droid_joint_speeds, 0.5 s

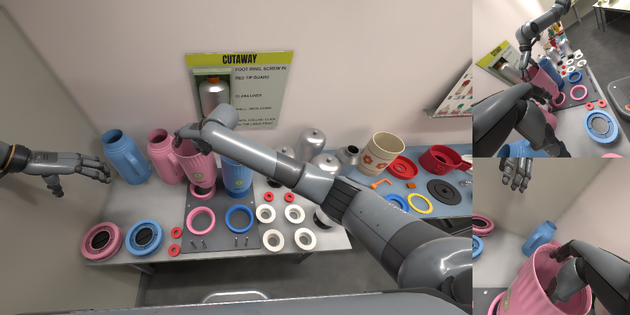R joints 44 16 -52 86 42 -53 1, 589 128 324, 9 11 -99, 49 86 14, 89, tips 19 0 125, 29 103 125, 6 107 125, -18 104 122. L joints -11 58 18 113 94 -86 -56, 428 407 378, 0 0 -100, -40 92 0, 96, tips 17 13 122, 29 -106 123, 6 -107 124, -18 -107 121. Torso joints 802. Base. Camera 125 -4 869, 61 -3 -79, -5 -100 0

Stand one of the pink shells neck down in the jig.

[-0.04, 0.00, 0.05, -0.02, 0.10, 0.08, -0.04, 0.00, -0.002, -0.002, 0.000, 0.000, 0.005, -0.001, 0.000, -0.002, 0.001, 0.000, 0.000, 0.000, 0.00, 0.00, 0.00, 0.00, 0.00, 0.00, 0.00, 0.00, 0.000, 0.000, 0.000, 0.000, 0.000, 0.000, 0.000, 0.000, 0.000, 0.000, 0.000, 0.000, 0.000, 0.000, 0.000, 0.000]
